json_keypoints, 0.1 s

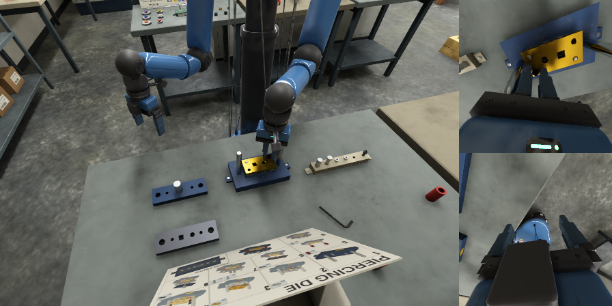R 428 -416 117, 6 -4 -100, -50 -87 0, 94. L 525 -2 77, 1 0 -100, -25 -97 0, 18. Base. Camera 989 -113 645, -64 -3 -77, -2 100 -3
{"right": {"points": [420.2, -411.8, 236.3, 456.2, -366.7, 116.6, 399.6, -465.6, 116.6]}, "left": {"points": [523.9, -1.6, 197.1, 520.4, -20.0, 77.1, 529.8, 16.4, 77.1]}, "base": [0.0, 0.0, 0.000]}

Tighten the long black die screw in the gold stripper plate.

{"right": {"points": [420.2, -411.8, 236.4, 456.2, -366.7, 116.7, 399.6, -465.6, 116.7]}, "left": {"points": [523.1, -2.3, 199.3, 519.7, -24.7, 79.3, 528.9, 19.9, 79.3]}, "base": [0.0, -0.1, 0.000]}
